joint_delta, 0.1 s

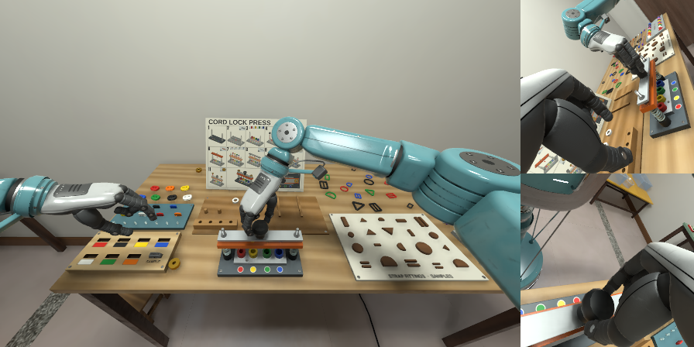R joints 104 17 -88 80 125 -80 -70, 466 3 152, 0 -1 -100, -66 75 -1, 21, tips 14 21 124, 15 70 125, 7 44 70. L joints 118 89 -102 122 132 -46 -48, 435 254 202, 15 -34 -93, -39 84 -37, 25, tips 15 -19 125, 16 -74 126, 6 -44 74. Torso joints 208. Base. Head 0 35. Camera 199 0 498, 81 0 -58, 0 -100 0

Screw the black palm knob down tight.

R533588457649426694788485t504529492i503475493m500500497 L501500501500500499500499t500500500i500501500m500500500 B500500500 E500501
